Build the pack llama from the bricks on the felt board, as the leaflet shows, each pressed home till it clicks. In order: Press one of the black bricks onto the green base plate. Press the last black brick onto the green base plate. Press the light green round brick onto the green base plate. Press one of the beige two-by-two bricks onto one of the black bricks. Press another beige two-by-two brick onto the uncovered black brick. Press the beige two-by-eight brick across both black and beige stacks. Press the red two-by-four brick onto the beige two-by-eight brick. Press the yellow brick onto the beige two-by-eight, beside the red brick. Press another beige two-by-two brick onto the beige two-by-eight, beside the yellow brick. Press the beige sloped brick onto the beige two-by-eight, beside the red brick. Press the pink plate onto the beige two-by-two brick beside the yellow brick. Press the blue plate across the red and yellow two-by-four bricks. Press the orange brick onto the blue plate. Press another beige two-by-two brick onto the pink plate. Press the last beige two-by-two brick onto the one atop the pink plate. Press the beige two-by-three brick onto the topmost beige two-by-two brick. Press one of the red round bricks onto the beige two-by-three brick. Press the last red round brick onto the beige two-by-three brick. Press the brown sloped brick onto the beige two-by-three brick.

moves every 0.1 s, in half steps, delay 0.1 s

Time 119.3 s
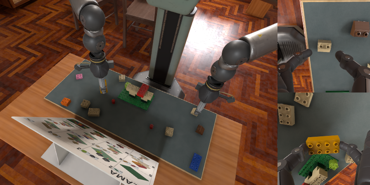C554 R472649368500600500486500599057t500461645i523587641m500536646r477583643e437548425 L578658346500600500448500415046t500533645i523398629m500469646r477397629e641553362

R586482500499546498500r500497501e547484466
R586482500499546498500r500496501e548484468
R584480501499544498500e552482469
R581484503502542499500e553484471
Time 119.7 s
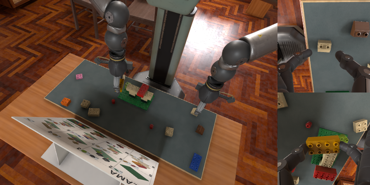C554 R491646367500600500520500598057t500461645i523587641m500536646r477578645e447545418 L578659346500600500448500415046t500533645i523398629m500469646r477397629e641553362

R569484501502538499500e547496473
R552488501500528500500e535504480
R533492502499516498500e522500489
R514496503499506498500e512504493
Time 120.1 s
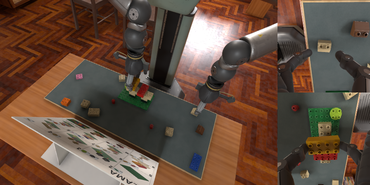C554 R504643367500600500542500591057t500461645i523587641m500536646r477577645e454544414 L578658346500600500448500415046t500533645i523398629m500469646r477397629e641553361

Re505506496
hold
hold
R498504501
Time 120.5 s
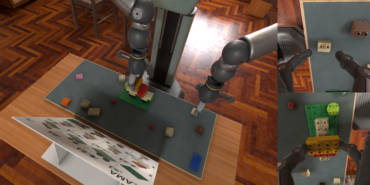C554 R505643367500600500544500590057t500461645i523587641m500536646r477577645e455544414 L578659346500600500448500415046t500533645i523398629m500469646r477397629e641553361

R498510501
R500516500
R500518500
R501518502
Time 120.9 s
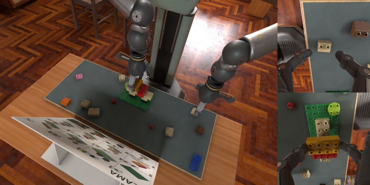C554 R505645367500600500544500590057t500461645i523587641m500536646r477577645e455546413 L578659346500600500448500415046t500533645i523398629m500469646r477397629e641553362

R501516504
R499514503
R499512503
R499512503
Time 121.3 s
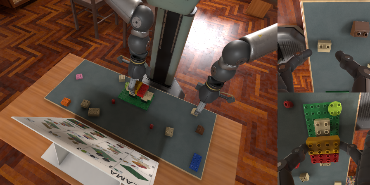C554 R506649366500600500544500590057t500461645i523587641m500536646r477577645e456548413 L578659346500600500448500415046t500533645i523398629m500469646r477397629e641553362

R499514503
R499516503
R499518503
hold
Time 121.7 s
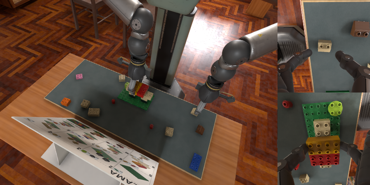C554 R506650366500600500544500590057t500462645i523587641m500536646r477577645e456549413 L578658346500600500448500415046t500533645i523398629m500469646r477397629e641553361

hold
R500510504t500519496i500501499m500471492
R500504504t500506499i500501500m500489499
R500502504t500499500m500500501
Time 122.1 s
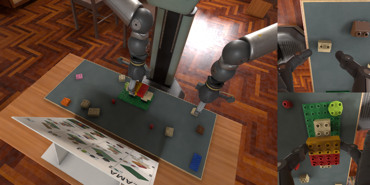C554 R506650366500600500544500590058t500461644i523586642m500537646r477577645e456549413 L578659346500600500448500415046t500533645i523398629m500469646r477397629e641553361

R500500504i500501499
Rm500501500
R500496504t500499500
R500488504t500497500i500503498m500502499r500505498
R497478508i500504498r500506497
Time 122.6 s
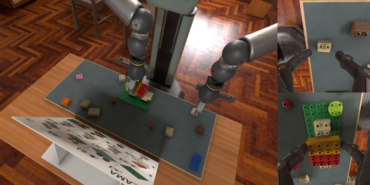C554 R506650366500600500544500590062t500459644i523587641m500539647r477577645e455549413 L578659346500600500448500415046t500533645i523398629m500469646r477397629e641553362

R485470523500492500500t500496500i500507496m500504500r500511495
R475468540500484500500t500501500i500509493m500500501r500515491
R465478553500476500500
R460494561500472500500i500509492m500498500r500514490e455480533
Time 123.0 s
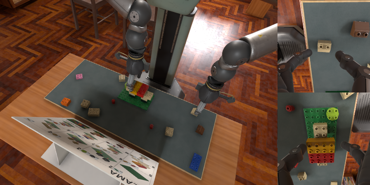C554 R502644372500600500536500593066t500457644i523594637m500541647r477591638e448544418 L578659346500600500448500415046t500533645i523398629m500469646r477397629e641553362

R460510561500470500500t500504501m500496500
R461520560500470500500t500505500i500507494m500492499r500505496
R463530558500470500500t500501500i500506495m500499500r500502498
R466540554500470500500t500503500m500498500
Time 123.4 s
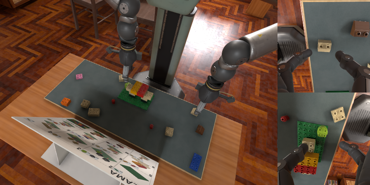C554 R495646383500600500518500598059t500460645i523598634m500537647r477601630e441543423 L578658346500600500448500415046t500533645i523398629m500469646r477397629e641553362

R471542546500472500500t500505500m500496500
R475542540501474502500r500501499
R481532529500482500500t500505500m500496500
R488520520500488500500t500505500i500499500m500492499r500499501
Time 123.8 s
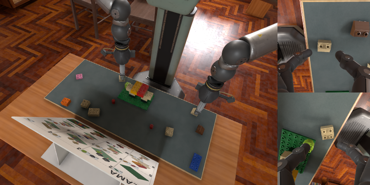C554 R488656394500600500494500600050t500465645i523602630m500533646r477602629e433548428 L578658346500600500448500415046t500533645i523398629m500469646r477397629e641553362

R493508509t500512498i500497503m500482496r500496504
Rt500501500i500501499m500498500r500501500
Rm500506501r500501499
hold
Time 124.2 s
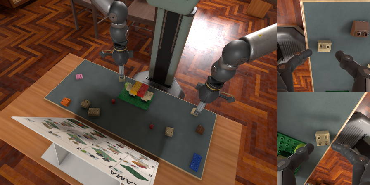C554 R486658395500600500491500600032t500472644i523601631m500522645r477601631e433548429 L578658346500600500448500415046t500533645i523398629m500469646r477397629e641553362

Rm500505501r500502498
R501500502
R499508503
R499520503t500501500m500498500r500502498
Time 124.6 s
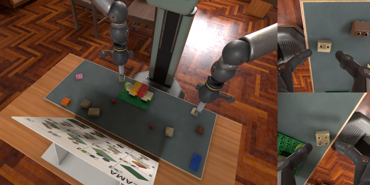C554 R486658395500600500491500600045t500468645i523603629m500531647r477600631e433548429 L578659346500600500448500415046t500533645i523398629m500469646r477397629e641553362

R499528503t500503500i500499501m500495499
R498530501t500508498i500496503m500488497r500499500
R499524503t500502500i500500499m500498500r500503498
R499516503t500504500i500501499m500498501
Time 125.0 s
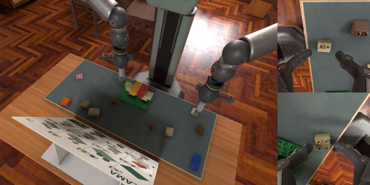C554 R486665395500600500491500600034t500472644i523600631m500524645r477598633e433553428 L578659346500600500448500415046t500533645i523398629m500469646r477397629e641553362

Rt500505501m500497502
R499502503t500509501m500492501
Rt500503500m500494499r500502498
R499496503t500511496i500495504m500482493r500499501
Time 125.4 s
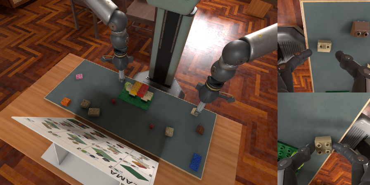C554 R486666395500600500491500600028t500476645i523603629m500522647r477601631e433554427 L578658346500600500448500415046t500533645i523398629m500469646r477397629e641553362

R499486503t500519492i500494505m500470485r500496503
R502470499500502500500t500522490i500494505m500467483r500493505
R506450489500510500500t500523490i500494505m500466483r500493505e504466500
R511436479500520500500i500494505r500493505e513460495
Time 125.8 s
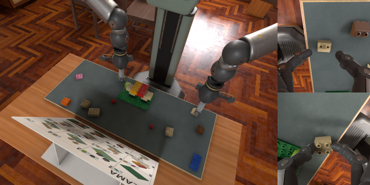C554 R487662395500600500493500600025t500477644i523597634m500520646r477595635e434550428 L578659346500600500448500415046t500533645i523398629m500469646r477397629e641553362

R518434465500530500500t500522491i500493505r500493504e521464487
R523440454500536500500i500493504r500493504
R528450446500538500500i500494504r500493504
R529460443500536500500i500493504r500493504
